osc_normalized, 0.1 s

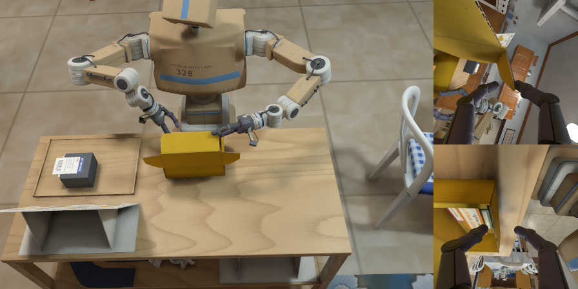R 380 -90 932, -1 50 -86, -100 -1 0, 46, tips 0 -40 146, 0 23 145. L 528 70 1087, 38 -92 6, 38 21 90, 25, tips 0 22 145, 0 -20 146. Base. Camera 1354 117 2163, -59 -3 -81, 1 100 -4

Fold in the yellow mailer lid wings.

[0.052, -0.096, 0.059, 0.080, 0.000, -0.027, 0.45, 0.000, 0.023, -0.002, 0.000, 0.000, 0.000, -0.033, 0.082, -0.003, -0.005, 0.018, -0.001, 0.56, 0.000, -0.009, 0.000, 0.000, 0.000, 0.000, 0.000, 0.000, 0.000]
